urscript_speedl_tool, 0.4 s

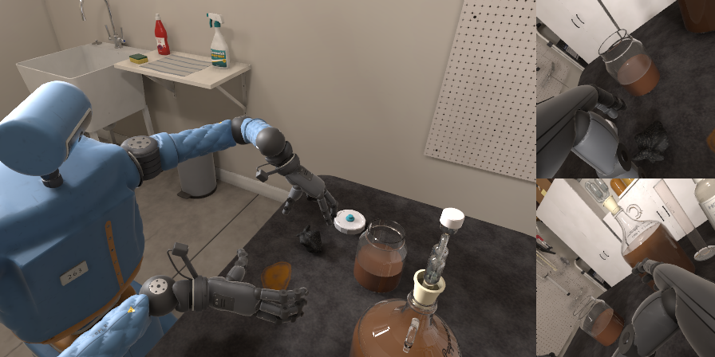R 0 564 485, 68 18 71, 73 0 -69, 96, tips 17 -37 106, 32 130 106, 6 131 107, -20 131 104. L 93 618 720, 0 100 0, -96 0 28, 96, tips 17 13 122, 29 -106 123, 6 -107 125, -13 -40 67. Camera 722, -1 57 82, 100 2 0

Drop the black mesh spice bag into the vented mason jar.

speedl(in_tool([0.000, 0.000, 0.000, 0.00, 0.00, 0.00]), a=5) # right
rq_move(0) # right
set_thumb([0.000, 0.000, 0.000]) # right
set_index([0.000, 0.000, 0.000]) # right
set_middle([0.000, 0.000, 0.000]) # right
set_ring([0.000, 0.000, 0.000]) # right
speedl(in_tool([0.025, -0.023, 0.123, 0.00, 0.00, 0.02]), a=5) # left
rq_move(0) # left
set_thumb([0.000, 0.000, 0.000]) # left
set_index([0.000, 0.000, 0.000]) # left
set_middle([0.000, 0.000, 0.000]) # left
set_ring([0.000, 0.000, 0.000]) # left
